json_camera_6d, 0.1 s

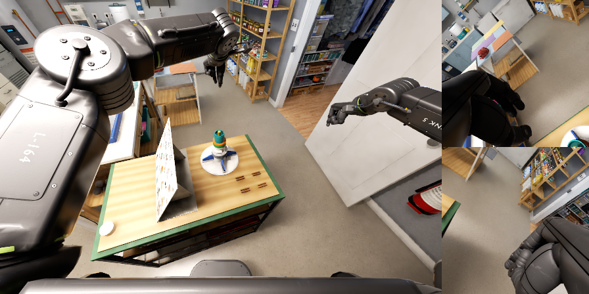R 418 -88 568, 0 66 75, 0 -75 66, 0, tips 18 37 67, 14 40 105, 5 37 62, -9 34 56, -19 32 50. L -9 -246 558, 3 63 78, 29 74 -61, 19, tips 13 -23 104, 20 -56 105, 5 -55 105, -8 -34 55, -18 -33 50. Base. Head 0 49. Camera 758, 0 -66 -75
{"right": {"position": [0.418, -0.088, 0.568], "rotation": [-1.000, -0.001, -0.002, -0.001, -0.753, 0.658], "gripper": 0.000, "thumb": [0.018, 0.037, 0.067], "index": [0.014, 0.040, 0.105], "middle": [0.005, 0.037, 0.062], "ring": [-0.009, 0.034, 0.056], "little": [-0.019, 0.032, 0.050]}, "left": {"position": [-0.009, -0.246, 0.558], "rotation": [0.955, -0.250, 0.160, 0.295, 0.739, -0.606], "gripper": 0.019, "thumb": [0.013, -0.023, 0.104], "index": [0.020, -0.056, 0.105], "middle": [0.005, -0.055, 0.105], "ring": [-0.008, -0.034, 0.055], "little": [-0.018, -0.033, 0.050]}, "base": [0.000, 0.000, 0.000], "head": [-0.002, 0.848]}

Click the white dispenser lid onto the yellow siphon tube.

{"right": {"position": [0.418, -0.089, 0.568], "rotation": [-1.000, 0.000, -0.001, -0.001, -0.753, 0.658], "gripper": 0.000, "thumb": [0.018, 0.037, 0.067], "index": [0.014, 0.040, 0.105], "middle": [0.005, 0.036, 0.063], "ring": [-0.009, 0.034, 0.056], "little": [-0.018, 0.032, 0.050]}, "left": {"position": [-0.016, -0.238, 0.558], "rotation": [0.951, -0.259, 0.168, 0.307, 0.736, -0.603], "gripper": 0.021, "thumb": [0.013, -0.022, 0.104], "index": [0.020, -0.056, 0.106], "middle": [0.005, -0.056, 0.105], "ring": [-0.008, -0.034, 0.055], "little": [-0.018, -0.033, 0.049]}, "base": [0.000, 0.000, 0.000], "head": [0.000, 0.848]}
